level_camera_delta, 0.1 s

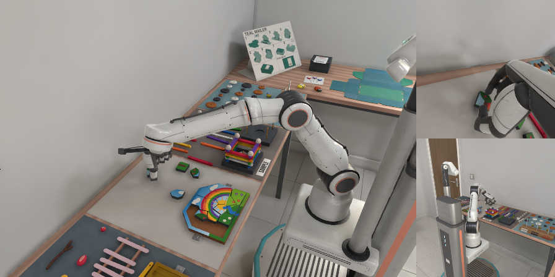R -221 773 892, -7 100 2, -19 -4 98, 17, tips 24 39 155, 25 93 157, 9 61 95, -14 58 85, -30 58 77. Camera 787, -1 57 82, 100 1 0

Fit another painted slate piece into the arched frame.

R507485491500496500485t501512496i501491496m500500496r500501496l500501497
